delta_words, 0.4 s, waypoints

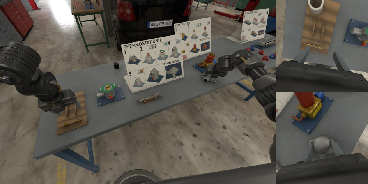R 528 518 630, 22 82 53, 92 0 -39, 53. L -322 437 284, -8 98 19, 92 0 39, 78. Base. Head -7 48. Camera 1432, 0 74 67, 100 0 0

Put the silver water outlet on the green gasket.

R up 13 tipaway 0 close 13 B500500500 E500499
